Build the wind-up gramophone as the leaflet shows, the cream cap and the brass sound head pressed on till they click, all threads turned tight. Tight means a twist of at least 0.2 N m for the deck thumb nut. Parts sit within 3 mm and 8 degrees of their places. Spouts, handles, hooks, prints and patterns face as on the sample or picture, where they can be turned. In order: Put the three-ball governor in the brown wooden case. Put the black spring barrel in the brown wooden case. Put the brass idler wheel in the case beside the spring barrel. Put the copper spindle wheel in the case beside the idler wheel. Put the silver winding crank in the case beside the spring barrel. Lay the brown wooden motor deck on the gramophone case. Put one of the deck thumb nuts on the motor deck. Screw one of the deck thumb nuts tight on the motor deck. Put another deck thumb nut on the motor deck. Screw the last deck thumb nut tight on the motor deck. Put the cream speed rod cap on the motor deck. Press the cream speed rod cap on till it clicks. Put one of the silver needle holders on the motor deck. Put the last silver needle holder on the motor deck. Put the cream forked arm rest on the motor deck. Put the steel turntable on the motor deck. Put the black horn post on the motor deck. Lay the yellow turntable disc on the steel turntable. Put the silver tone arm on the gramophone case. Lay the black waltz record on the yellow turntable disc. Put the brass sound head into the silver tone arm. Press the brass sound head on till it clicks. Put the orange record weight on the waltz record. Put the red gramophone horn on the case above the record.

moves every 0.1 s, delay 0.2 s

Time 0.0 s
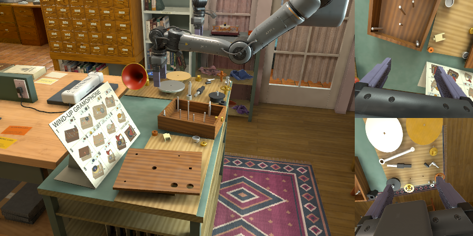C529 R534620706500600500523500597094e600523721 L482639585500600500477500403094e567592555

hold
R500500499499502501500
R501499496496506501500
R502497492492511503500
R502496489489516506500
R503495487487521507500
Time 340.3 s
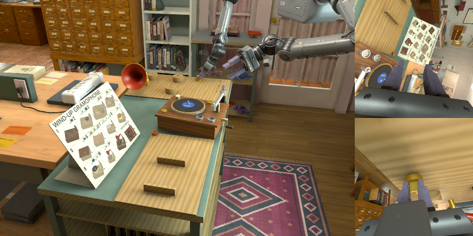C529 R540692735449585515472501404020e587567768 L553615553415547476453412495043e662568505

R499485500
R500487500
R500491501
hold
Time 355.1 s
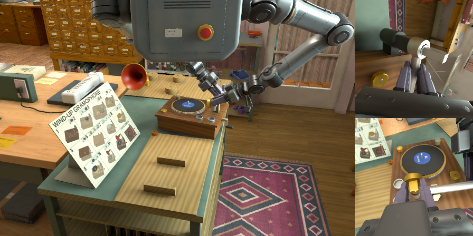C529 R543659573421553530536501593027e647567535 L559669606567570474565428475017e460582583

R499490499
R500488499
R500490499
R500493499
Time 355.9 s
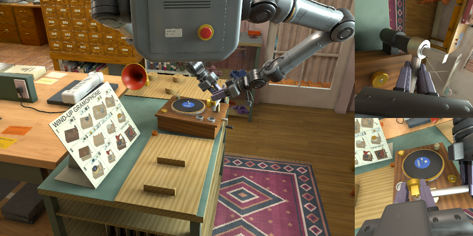C529 R543653574421553530536501593027e649563533 L559669606567570474565428475017e460582583

hold
R500501499
hold
hold
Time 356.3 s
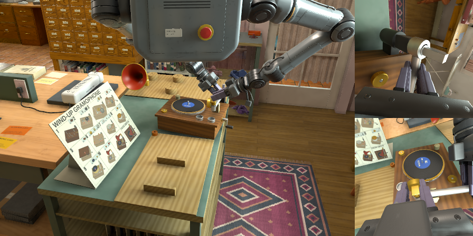C529 R543653573421553530536501593018e649563533 L559669606567570474565428475017e460582583

hold
R500502499
R500503499
R500505499
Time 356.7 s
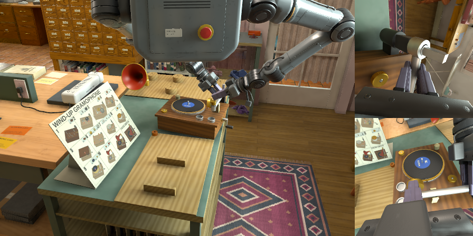C529 R543653573421553530536501593000e649563533 L559669606567570474565428475017e460583583

R500506499
R499506498
R500508498
R501510498
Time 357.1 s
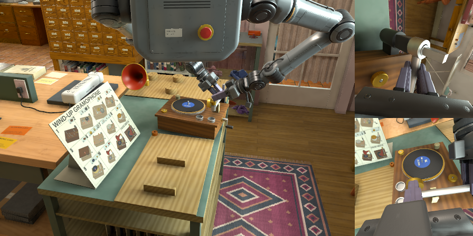C529 R543654574420552530536501593000e649564534 L559669606567570474565428475017e460583583

R502512497
R503513496
R504515495
R504515494
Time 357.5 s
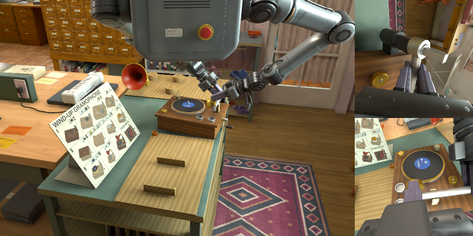C529 R542655574419550531536501593000e648565534 L559669606567570475565428475017e460583583

R504515493
R502512495
hold
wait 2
R503510496
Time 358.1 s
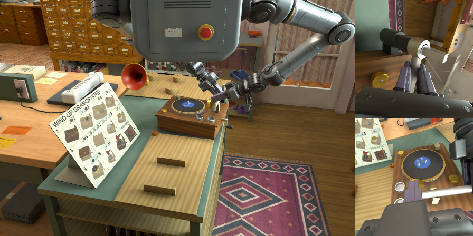C529 R542656574419550531536501593000e648566534 L559669606567569475565428475017e460583583

R503507496
R502500497
R501492498
R500480501500500498500 L498510497
R501474506502501497500 L498510497500500501500
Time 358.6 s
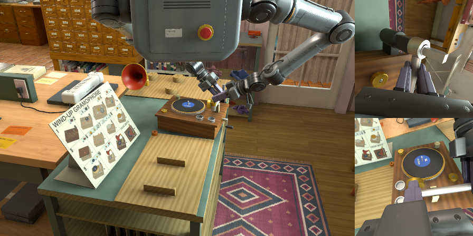C529 R543655573420552530536501593000e649565534 L559669606567569474565428475017e460583583

R506474516506502492500 L498508498500500500500
R510476526511502486500 L498506498499500499500
R514477536516503482500 L499503498499500498500
R516479543518504479500 L499502498499499498500
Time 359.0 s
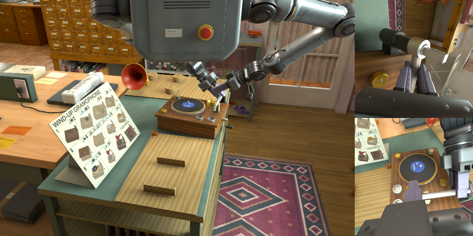C529 R545644578426557535537491592000e651558531 L559669606568569474564427476017e460583583

R518479545519504477500 L500501499499499498500
R518478546519504477500 L500500499499500498517
R519478546518504476500
R519477546518504476500e495504518
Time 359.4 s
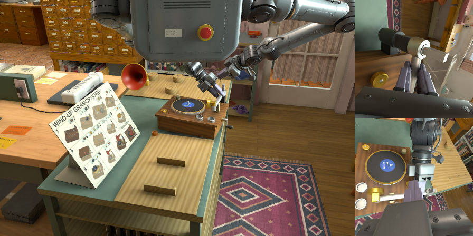C529 R552635597448565556533455583000e652554531 L559668606570566474562425477017e459584582

R519476546518504476500 L497498500500500501500
R519476545517505475500 L494494502500500502500
R518477543516505476500 L489489505501500502500
R516478541516504478500 L485486506501500503500
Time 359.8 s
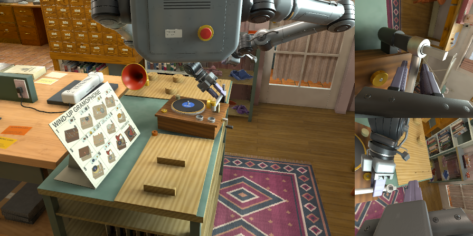C529 R561624617476561576515425565000e650556538 L559667606570566474562425477034e458584583

R513483531512503483500 L481485503501501505500
R509490520507502488500 L477486498502502506500
R505495510504501494500 L471489490503503507500
L464493483504505509511
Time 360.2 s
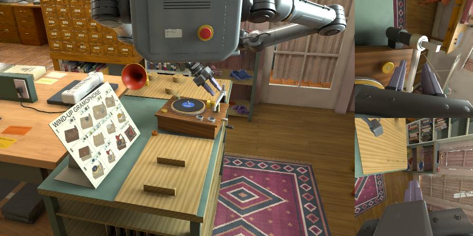C529 R567615633496549587494413548000e646561546 L551661607566571474566429475034e451580586

L461496477504506510500
L460496476505506511500
L459498476505506511500
L459500476505507511500
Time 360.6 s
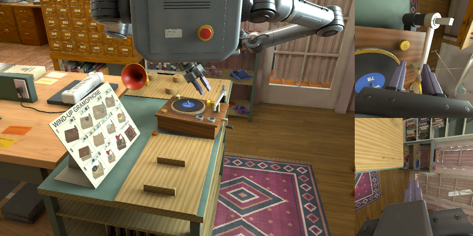C529 R568615634498547588491412546000e645562547 L536658599554581475573441466040e437574588

L459504475505507511500
L460507475506506510500
L460510476506506510500
L459511476506507511500
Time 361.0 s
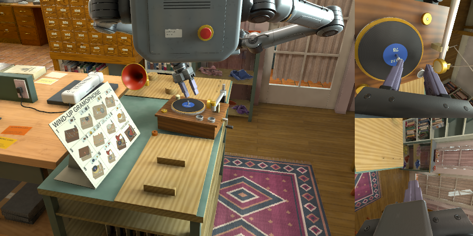C529 R568615634498547588491412546000e645562547 L518659589537590478578457454045e426569588

L460512477507507510500e487493498
L459512476507506510500
L459512477507506510500
R500500500 L460514477507506510500
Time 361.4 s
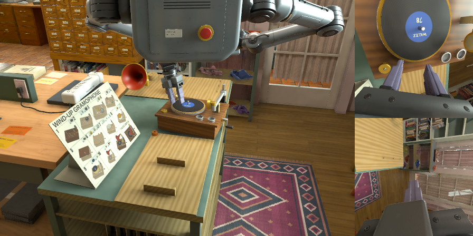C529 R568615634498547588491412546000e645562547 L500663578521597485578474443045e418566586

L463519478507506509500
L466524480506505508500
L473531485505504506500
L480535489504503504500
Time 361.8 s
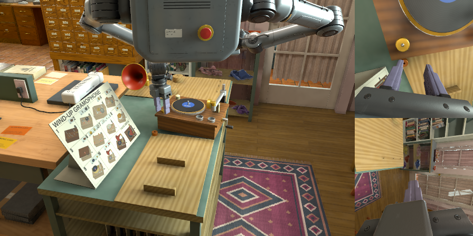C529 R568615634498547588491412546000e645562547 L483671568506600495575492434045e414567584

L488529493503502503500
L494520496
L498510499
L499503500
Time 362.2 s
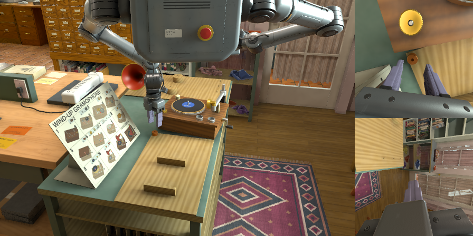C529 R568615634498547588491412546000e645562547 L475684564500600500572500431045e412575581

hold
hold
L500504500
L500509501
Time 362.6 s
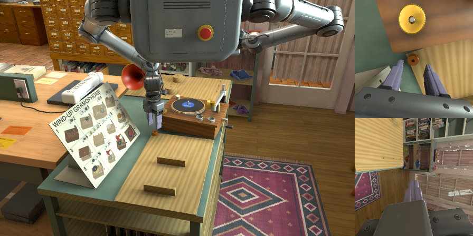C529 R568615634498547588491412546000e645562547 L474685564500600500573500431045e412576580

L500515501
L499519501e505507498
L499519501
L500515501
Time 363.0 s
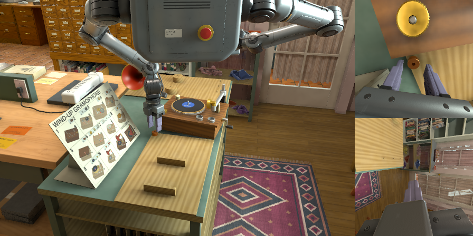C529 R568615634498547588491412546000e645562547 L474690564500600500573500431045e413578579

L499510500
L500506500
hold
hold
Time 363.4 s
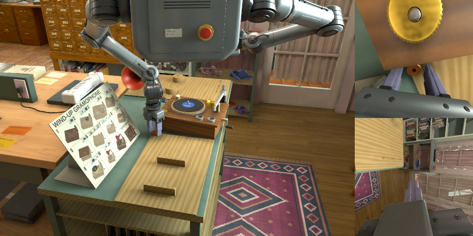C529 R568615634498547588491412546000e645562548 L474696564500600500573500431045e415581578

L500500500501500500460
L500500500501500500460
L500500499500500500460
L500500500500500500460
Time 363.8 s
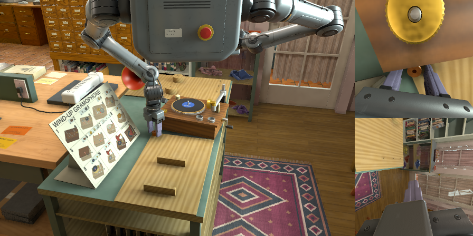C529 R568615634498547588491412546000e645562548 L474697564500600500572500431045e415581578

hold
hold
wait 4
L500496500
L500490500
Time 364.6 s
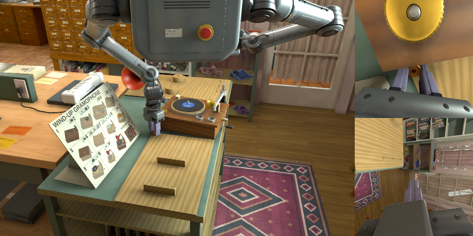C529 R568615634498547588491412546000e645562548 L474697564500600500572500431026e415581578

L500480501500501500500
L501471501
L504462503500503500500
L508457505499506500500
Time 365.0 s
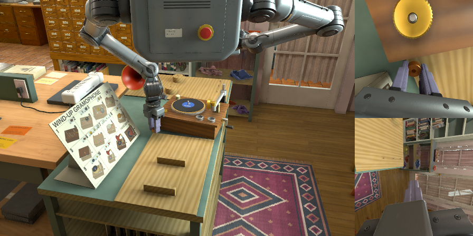C529 R568615634498547588491412546000e645562548 L474690564500600501572500431026e414579579

L514459510499510501500
L520466514500514501500
L526475518500518500500e526479517
L528482520500521500500
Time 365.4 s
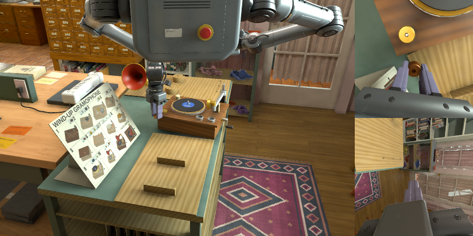C529 R567615634498547588491412546000e645562548 L479673568500600500563500423026e414569584

L530486522500522500500
L530489521500521500500
L530490521500521500500
L530490521500522500500
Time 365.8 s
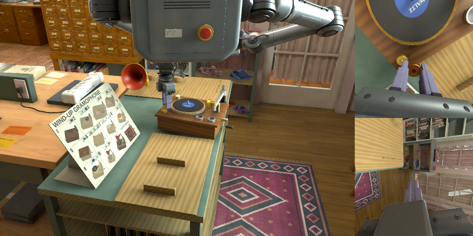C529 R568615634498547588491412546000e645562548 L491665576500600500536500407026e426561590

L530490521500522500500
L530490521501521500500
L528490521501520499500
L526491519500519499500
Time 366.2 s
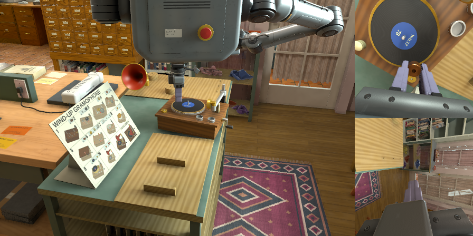C529 R568615634498547588491412546000e645562548 L504661586500600500504500400026e439557593

L520493514500514500500
L513495509500509500500
L506497504500505500500
hold
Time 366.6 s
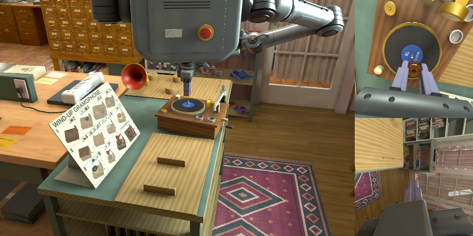C529 R568615634498547588491412546000e645562548 L515657593500600500479500402026e450553594

hold
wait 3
L499501500
hold
hold
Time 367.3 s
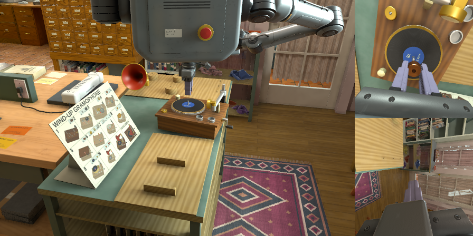C529 R568615634498547588491412546000e645562547 L515657594500600500476500403026e451552594

hold
L500503500
L500507500
L500512500
L500516500
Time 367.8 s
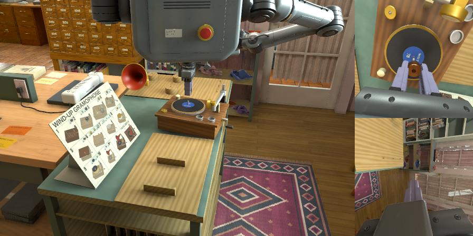C529 R568615634498547588491412546000e645562547 L515658594500600500477500403026e451552594

L500517500
L500515500
L500510501
L500506500
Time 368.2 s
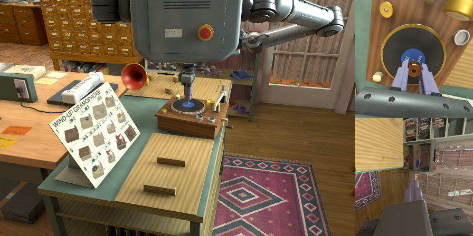C529 R568615634498547588491412546000e645562547 L515664593500600500477500403026e452556594

L500504500500500501500
L500503500
hold
hold
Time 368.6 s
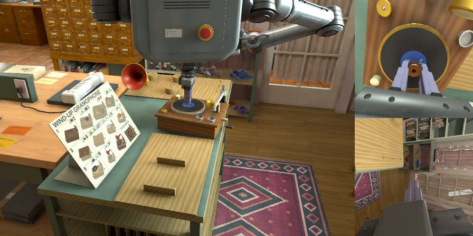C529 R568615634498547588491412546000e645562547 L515667594500600500476500403026e453558593

hold
L500502500
L500505500
L500507500
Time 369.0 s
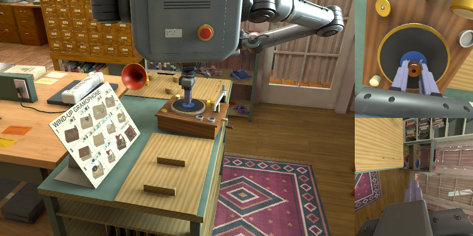C529 R568615634498547588491412546000e645562547 L515668594499600500476500403026e454559593

L500508500
L500506500
L500503500
hold
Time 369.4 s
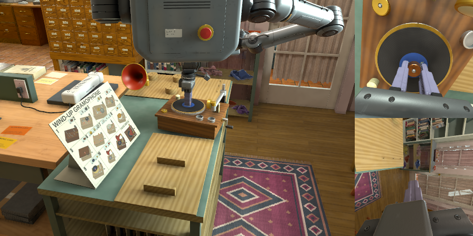C529 R568615634498547588491412546000e645562547 L515671594499600500477500403026e454561592

hold
L500502500500500500514
hold
hold
L500502500501500500500
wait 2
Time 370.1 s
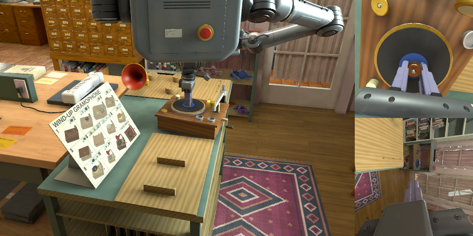C529 R568615634498547588491412546000e645562547 L515671594500600499476499403032e454561592

L499497500
L499494500
L500488501
L501482500
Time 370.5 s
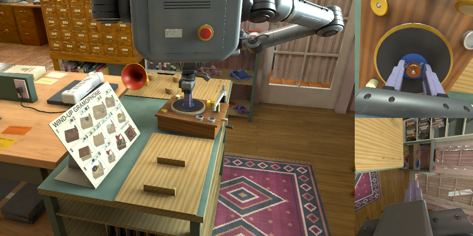C529 R568615634498547588491412546000e645562547 L515671593500600500476500403040e454561592

L500481500
L499486500
L500492500
hold
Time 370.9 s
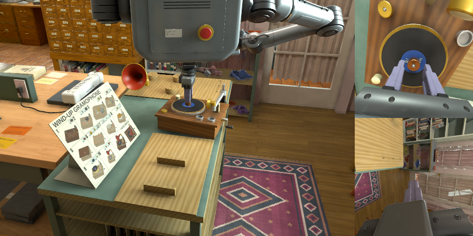C529 R568615634498547588491412546000e645562547 L515665594500600500476500403040e453557593

L500499500
hold
hold
B500501497
B499507489
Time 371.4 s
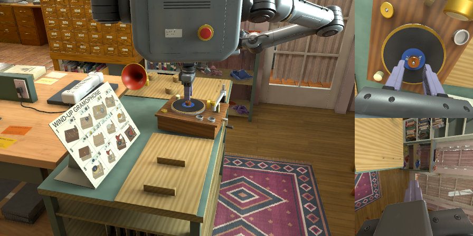C529 R568615634498547588491412546000e645562547 L515662594500600500476500403040e452555594

B500514476
B503521463
B506527452
B507534442
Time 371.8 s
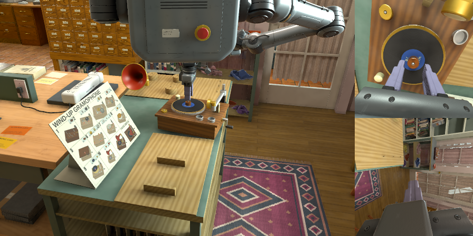C529 R569615632501547588493412547000e643562542 L516662593500600500473500404040e453555595

B507539434
B506543429
B503546426
B500547425
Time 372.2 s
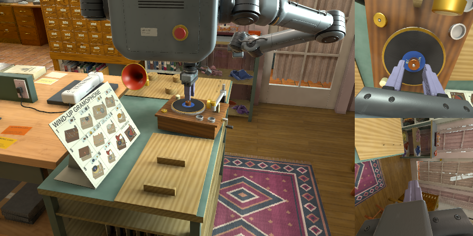C529 R576615622516547587501412547000e634562521 L517662593500600500457500410040e455555606

B498546426
B496544429
B494541435
B493536442
